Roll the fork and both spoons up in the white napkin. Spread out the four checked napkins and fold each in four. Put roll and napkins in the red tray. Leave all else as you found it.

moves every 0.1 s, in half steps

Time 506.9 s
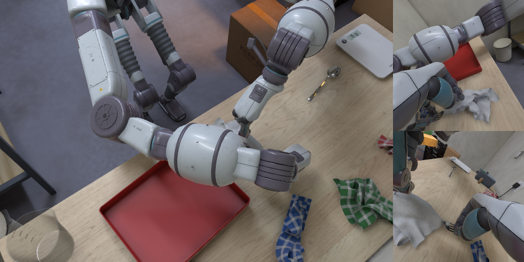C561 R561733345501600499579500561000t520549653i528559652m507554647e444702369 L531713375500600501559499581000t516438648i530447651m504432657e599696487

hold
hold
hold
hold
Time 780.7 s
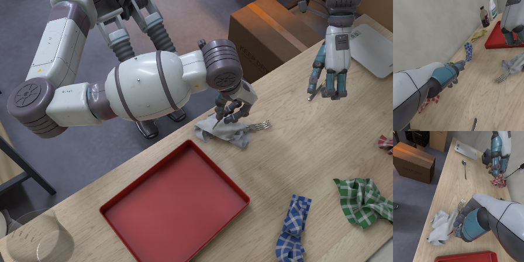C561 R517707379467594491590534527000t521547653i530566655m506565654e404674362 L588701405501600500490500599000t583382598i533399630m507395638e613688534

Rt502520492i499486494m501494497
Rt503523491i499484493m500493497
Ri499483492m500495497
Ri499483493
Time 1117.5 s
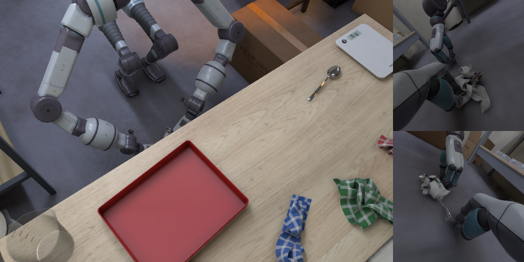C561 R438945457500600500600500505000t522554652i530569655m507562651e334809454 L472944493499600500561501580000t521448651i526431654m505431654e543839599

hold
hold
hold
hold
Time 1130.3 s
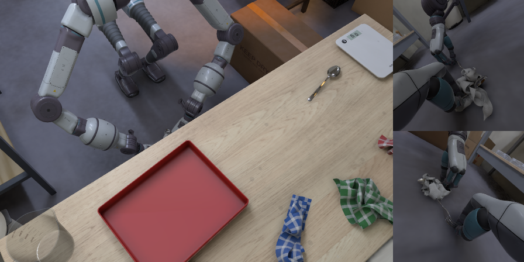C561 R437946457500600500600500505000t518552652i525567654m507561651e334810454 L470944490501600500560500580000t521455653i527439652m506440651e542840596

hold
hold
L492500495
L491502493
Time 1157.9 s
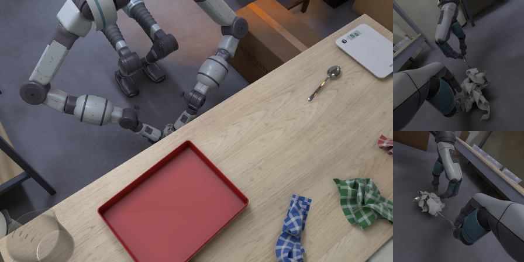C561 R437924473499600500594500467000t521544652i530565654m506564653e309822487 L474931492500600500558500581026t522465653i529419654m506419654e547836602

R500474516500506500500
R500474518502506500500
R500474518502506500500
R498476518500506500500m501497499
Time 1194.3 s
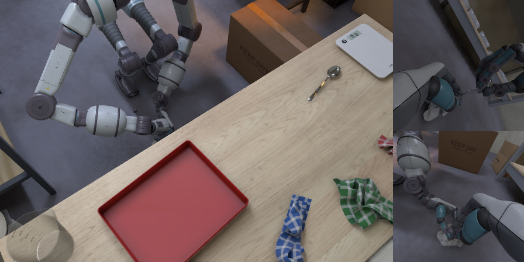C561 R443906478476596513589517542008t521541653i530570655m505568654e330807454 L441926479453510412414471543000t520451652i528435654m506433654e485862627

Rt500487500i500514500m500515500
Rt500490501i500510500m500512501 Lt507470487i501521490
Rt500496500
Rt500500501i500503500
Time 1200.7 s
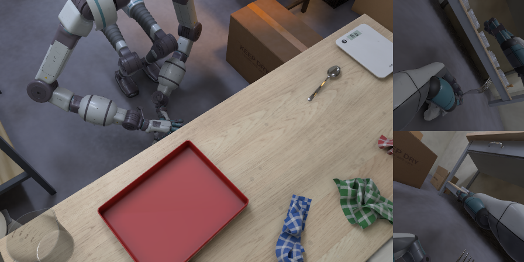C561 R465905472546588492587453486035t573628592i537677619m507690626e312830496 L441926479453510412414471543000t521452652i529435654m506433654e485862627

hold
Li500521490
hold
hold
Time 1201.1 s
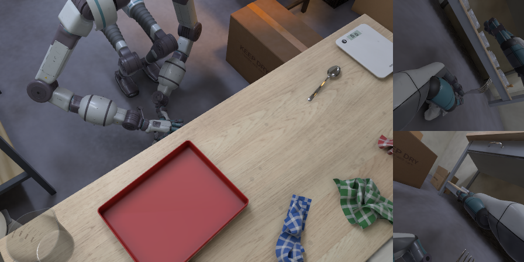C561 R465905472546588492587453486035t573628592i537677619m507690626e312830496 L441926479453510412414471543000t523452652i533435654m506433654e485862627

Li496522489
hold
hold
hold
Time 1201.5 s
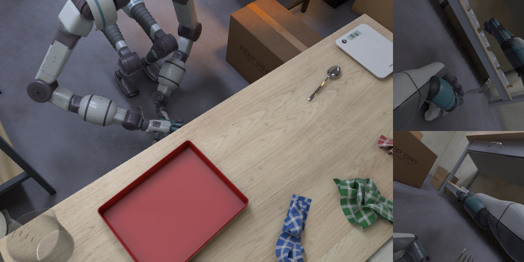C561 R465905472546588492587453486035t573628592i537677619m507690626e312830496 L441926479453510412414471543000t523452652i532435654m506434654e485862627

hold
hold
hold
hold
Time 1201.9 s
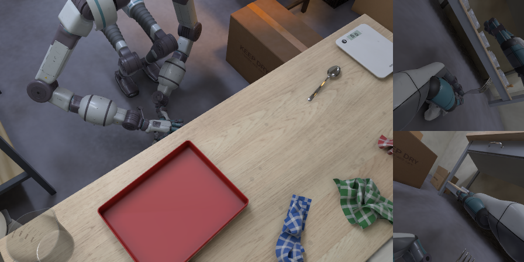C561 R465905472546588492587453486035t573628592i537677619m507690626e312830496 L441926479453510412414471543000t523452652i532435654m506434654e485862627

hold
hold
hold
hold
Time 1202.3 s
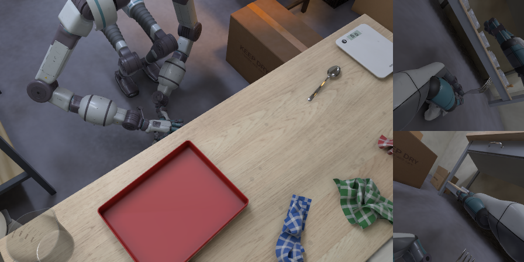C561 R465905472546588492587453486035t573628592i537677619m507690626e312830496 L441926479453510412414471543000t523452652i532435654m506434654e485862627

hold
hold
hold
hold
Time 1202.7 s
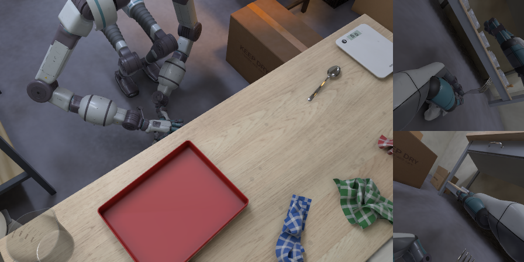C561 R465905472546588492587453486035t573628592i537677619m507690626e312830496 L441926479453510412414471543000t523452652i532435654m506434654e485862627

hold
hold
hold
hold
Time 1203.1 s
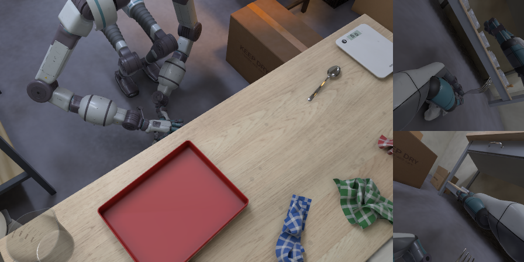C561 R465905472546588492587453486035t573628592i537677619m507690626e312830496 L441926479453510412414471543000t523452652i532435654m506434654e485862627

hold
hold
hold
Li497523488m501509495
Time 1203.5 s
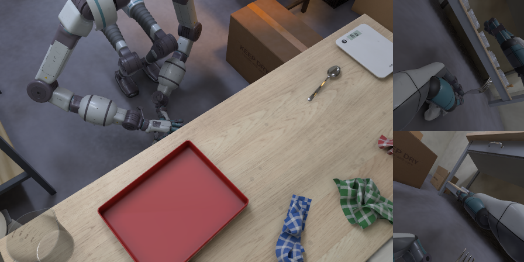C561 R465905472546588492587453486035t573628592i537677619m507690626e312830496 L441926479453510412414471543000t523452652i532435654m506434653e485862627

hold
hold
Li500521489
hold
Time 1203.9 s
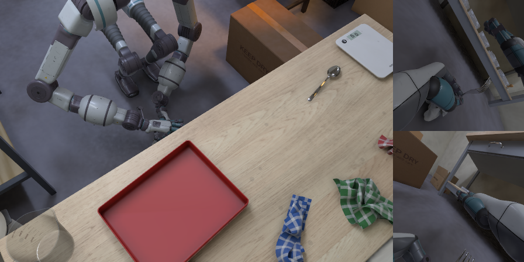C561 R465905472546588492587453486035t573628592i537677619m507690626e312830496 L441926479453510412414471543000t522452652i528435654m506434653e485862627

hold
hold
hold
hold
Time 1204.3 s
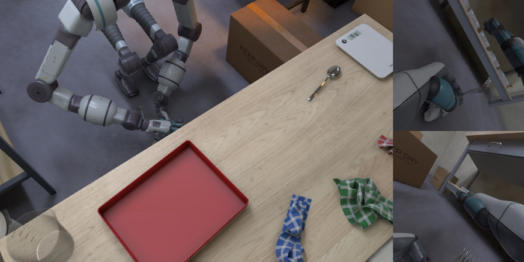C561 R465905472546588492587453486035t573628592i537677619m507690626e312830496 L441926479453510412414471543000t522452652i528435654m506434653e485862627

hold
R502502500 L502498500502500502500
R504506498 L504496498501500506500
R506508497 L506496499501500508500
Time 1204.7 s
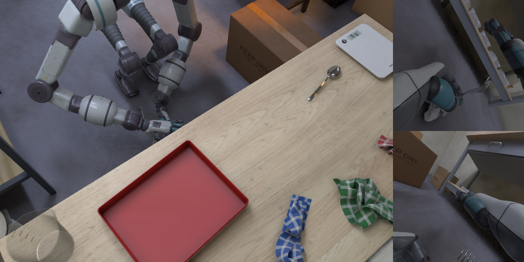C561 R466906471546588492587453486035t573628592i537677619m507690626e313831496 L441926479453509412415468543000t522452652i528435654m506434653e486862628

R506510497 L510494497501500510500
R506512497 L510492499503500510500
R508512497 L510492497503500510500
R508510497 L510494499503500510500t505471487i500522490
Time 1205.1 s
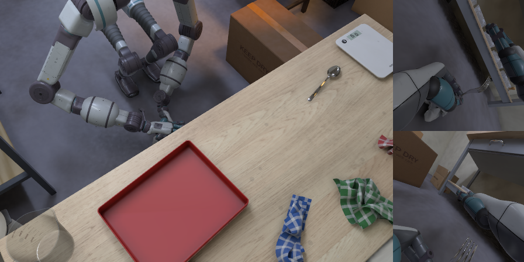C561 R467908471546588492587453486035t573628592i537677619m507690626e315832495 L443924479452508413418461542000t522451652i529435654m506434653e487861629

R506510497 L510494497501500510500
R504512498 L510492497503500512500
R502512498 L510492497503500512500i497523489
R502512498 L510494499503500510500
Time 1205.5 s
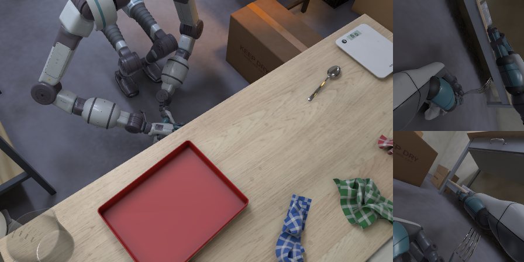C561 R468911470546588492587453486035t573628592i537677619m507690626e316833494 L446923478451505413421454541000t523452652i531435654m506433653e488861630

R502512498 L510494499501498510500
R502510498 L510494497501500510500e512498501
R502508498 L510496497503500510500e514496499
R502508498 L510498499503500508500e510498501
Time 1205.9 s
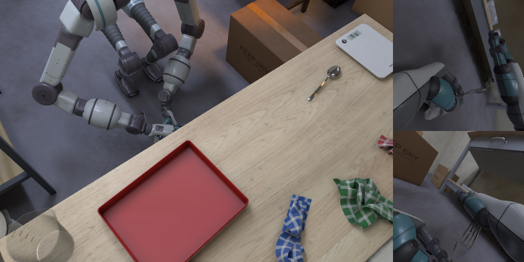C561 R469913470546588492587453486035t573628592i537677619m507690626e317833494 L448922478452503413425447540000t523452652i531435654m506433653e490860631

R502508500 L506498501501500506500
hold
L500498498
hold
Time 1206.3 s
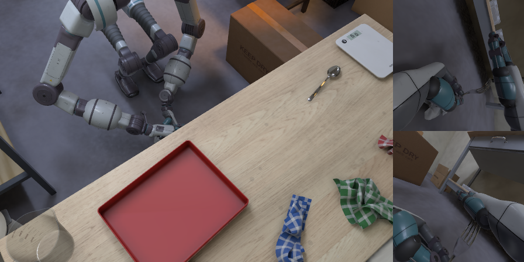C561 R469914470546588492587453486035t573628592i537677619m507690626e318834494 L448921478451502413426446540000t523452652i531435654m506433653e491860631

hold
hold
hold
hold
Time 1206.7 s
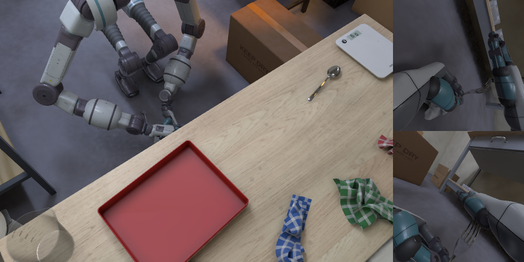C561 R469914470546588492587453486035t573628592i537677619m507690626e318834494 L448921478451502413426446540000t523452652i531435654m506433653e490860631

hold
hold
hold
hold
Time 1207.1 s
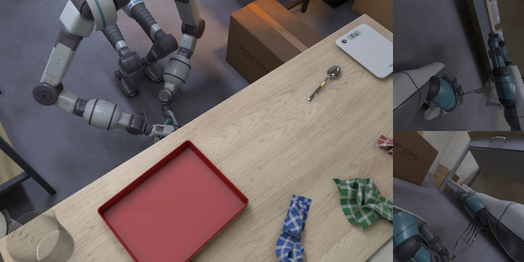C561 R469914470546588492587453486035t573628592i537677619m507690626e318834494 L448921478451502413426446540000t523452652i531435654m506433653e490860631

hold
hold
hold
hold
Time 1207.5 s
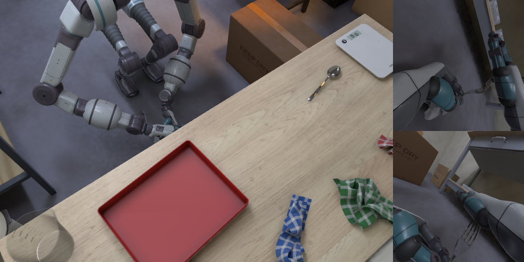C561 R469914470546588492587453486035t573628592i537677619m507690626e318834494 L448921478451502413426446540000t523452652i531435654m506433653e490860631

hold
hold
hold
hold
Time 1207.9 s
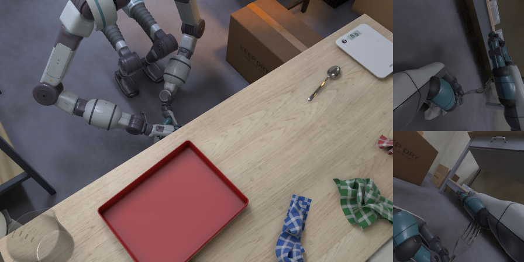C561 R469914470546588492587453486035t573628592i537677619m507690626e318834494 L448921478451502413426446540000t523452652i531435654m506433653e490860631

hold
hold
hold
hold
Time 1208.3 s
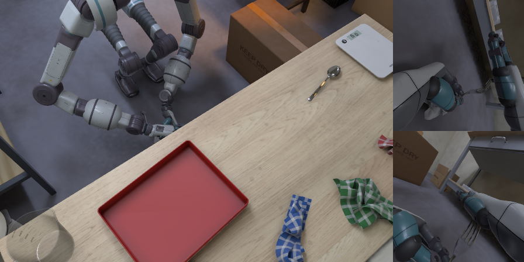C561 R469914470546588492587453486035t573628592i537677619m507690626e318834494 L448921478451502413426446540000t523452652i531435654m506433653e490860631

hold
hold
hold
hold
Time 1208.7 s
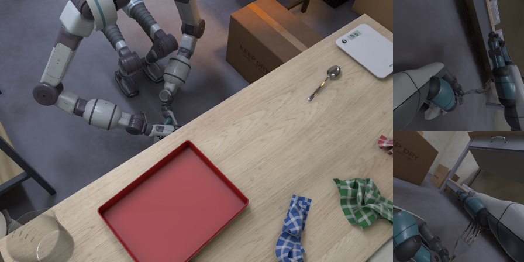C561 R469914470546588492587453486035t573628592i537677619m507690626e318834494 L448921478451502413426446540000t523452652i531435654m506433653e490860631

hold
hold
hold
hold
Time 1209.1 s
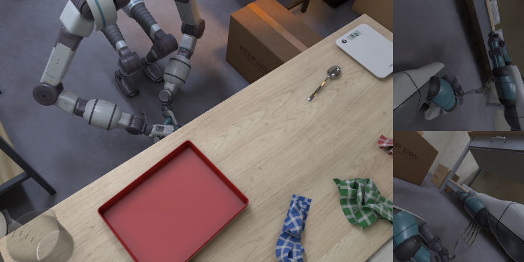C561 R469914470546588492587453486035t573628592i537677619m507690626e318834494 L448921478451502413426446540000t523452652i531435654m506433653e490860631

hold
hold
hold
hold
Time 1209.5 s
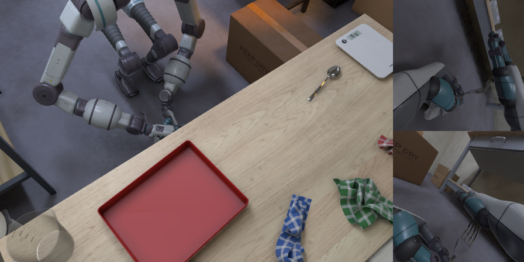C561 R469914470546588492587453486035t573628592i537677619m507690626e318834494 L448921478451502413426446540000t523452652i531435654m506433653e490860631

hold
Lt505471488i497524488m500509496
hold
hold
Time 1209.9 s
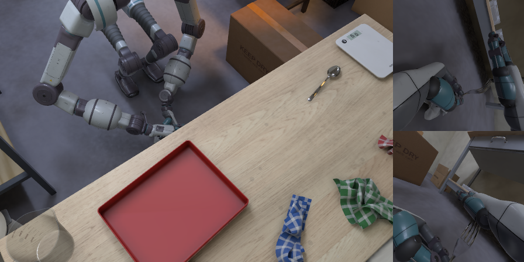C561 R469914470546588492587453486035t573628592i537677619m507690626e318834494 L448921478451502413426446540000t522452653i531436654m506433654e490860631

hold
hold
hold
hold
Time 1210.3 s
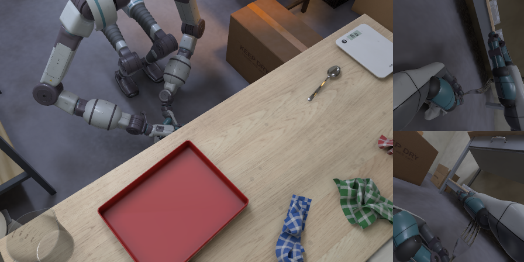C561 R469914470546588492587453486035t573628592i537677619m507690626e318834494 L448921478451502413426446540000t522452653i531436654m506433654e490860631

hold
R500502500
R500504500
R500506500
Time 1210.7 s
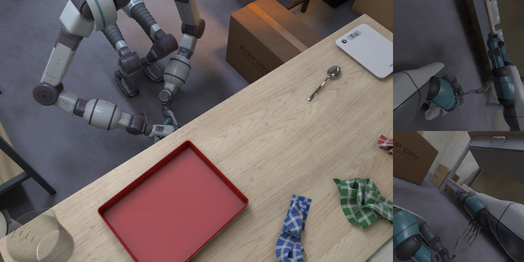C561 R469914470546588492587453486035t573628592i537677619m507690626e318834494 L448921478451502413426446540000t522452653i531436654m506433654e490860631

R500508500
R500510500
R500512500
R500512500
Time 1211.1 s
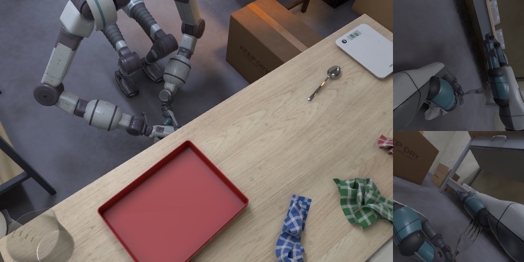C561 R469917470546588492587453486035t573628592i537677619m507690626e319834494 L448921478451502413426446540000t522452653i531436654m506433654e490860631

R500512500
R500512500
R500512500
R500512500
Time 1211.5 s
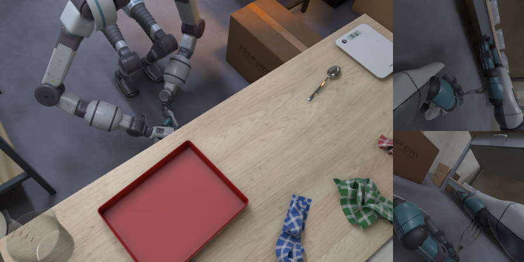C561 R469919470546588492587453486035t573628592i537677619m507690626e320835494 L448921478451502413426446540000t522452653i531436654m506433654e490860631

R500512500
R500512500
R500510498
R500510498
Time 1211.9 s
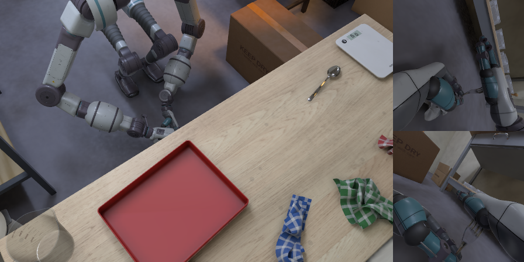C561 R469921470546588492587453486035t573628592i537677619m507690626e321835493 L448922478451502413426446540000t522452653i531435654m506434654e490860631

R500512500
R500512502
R500500500 L500500500
R498498500t499501500
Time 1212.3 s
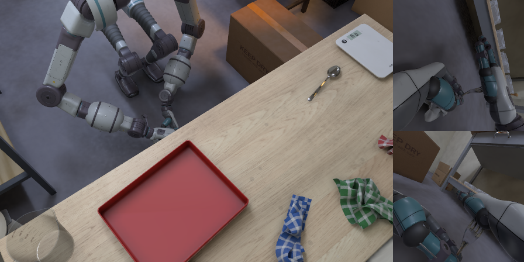C561 R469922470546589492588454486035t573628592i537677619m507690626e321836493 L448922478451502413426446540000t522452653i531435654m506434654e490860631

hold
hold
Rt501500500
Rt501500500
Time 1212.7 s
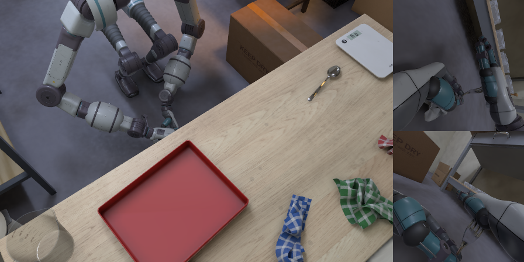C561 R469922470546589492587454486036t574627592i537677619m507690626e321836493 L448922478451502413426446540000t522452653i531435654m506434654e490860631

hold
R498500502t500500499
R498502502t499500500
Rt498501500
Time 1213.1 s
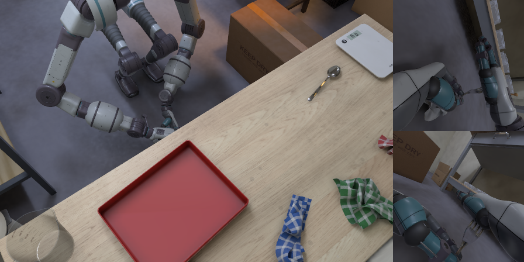C561 R469922470546589492587454486035t574628591i537677619m507690626e321836493 L448922478451502413426446540000t522452653i531435654m506434654e490860631

R500506500
R500506500t499500500
Rt500499500
Rt499500500
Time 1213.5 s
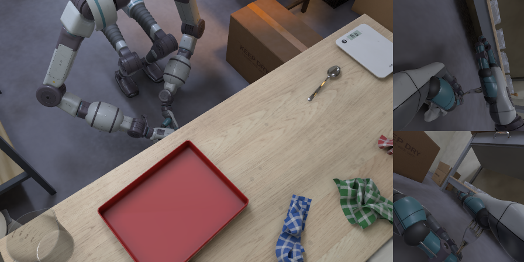C561 R469922470546589492588454486035t572628592i537677619m507690626e321836493 L448922478451502413426446540000t522452653i531435654m506434654e490860631

Rt501500500
hold
hold
Rt499500500
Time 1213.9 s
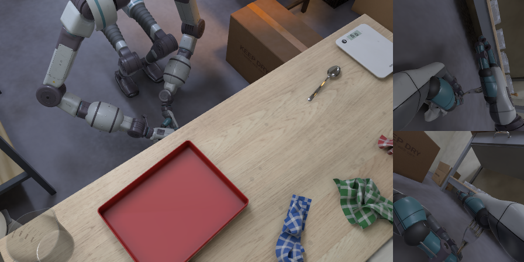C561 R469922470546589492588454486035t573628592i537677619m507690626e321836493 L448922478451502413426446540000t522452653i531435654m506434654e490860631

hold
R498506500
R500508500
R500510502
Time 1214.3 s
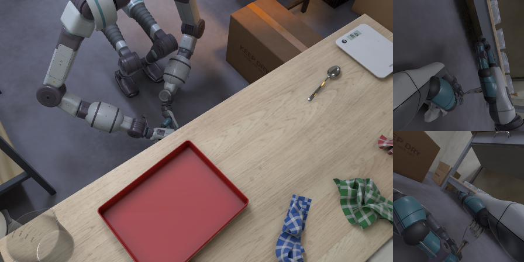C561 R469922470545589492588454486035t572628591i537677619m507690626e321836493 L448922478451502413426446540000t522452653i531435654m506434654e490860631

hold
hold
Rt501500500
Rt500501500
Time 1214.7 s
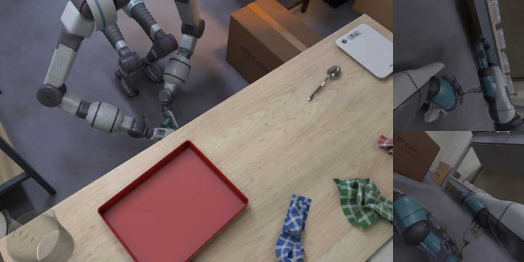C561 R469923470545589493588454486035t573628592i537677619m507690626e322836493 L448922478451502413426446540000t522452653i531435654m506434654e490860631

Rt499501500
hold
R496508500
hold
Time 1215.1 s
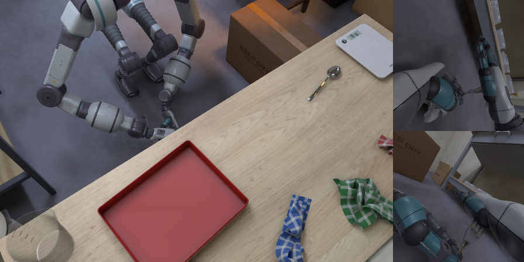C561 R469923470545589492588454486035t573628591i537677619m507690626e322836493 L448922478451502413426446540000t522452653i531435654m506434654e490860631

Rt499500501
R498506502t501499501 Lt504471487
Rt502499500
R498508502t499500500
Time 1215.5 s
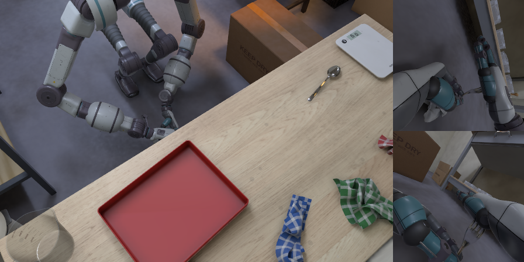C561 R469923470545589492588454486036t574627592i537677619m507690626e322836493 L448922478451502413426446540000t522452653i531435654m506434654e490860631

R498510502t499500500
R498512502t499500500
Rt499500500
Rt499501500
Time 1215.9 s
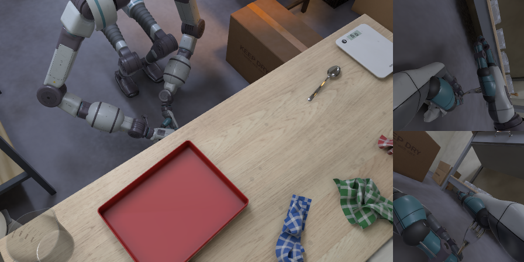C561 R469923470545589492588454486036t572628592i537677619m507690626e322836493 L448922478451502413426446540000t522452652i531435654m506434654e490860631

Rt499501500
hold
Rt499500499
hold
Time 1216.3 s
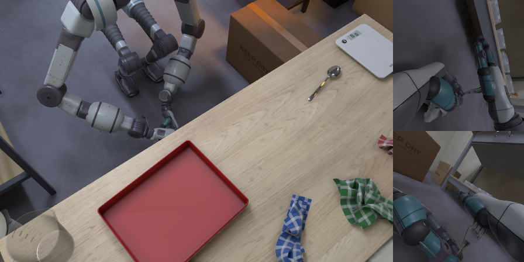C561 R469923470545589492588455486035t572628592i537677619m507690626e322836493 L448922478451503413426446540000t522452652i531435654m506434654e490860631

hold
Rt501500500
Rt503499500
R496512502
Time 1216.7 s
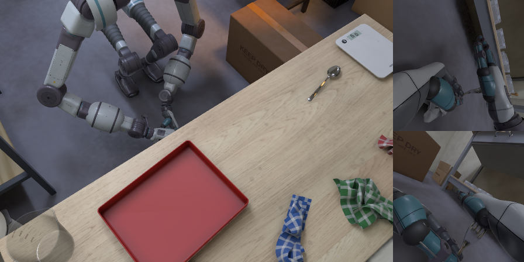C561 R469923470545589492588455486036t573628591i537677619m507690626e322836493 L448922478451503413426446540000t522452653i531435654m506434654e490860631

Rt499501500
R496514502t501500500
R498514502t499501500
Rt497501501
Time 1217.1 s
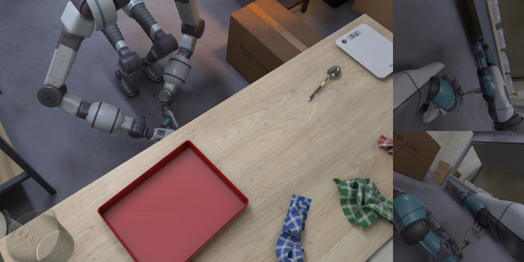C561 R469923469545589492588455486035t575628591i537677619m507690626e322836493 L448922478451502413426446540000t522452653i531435654m506434653e490860631

hold
Rt499500501
hold
hold
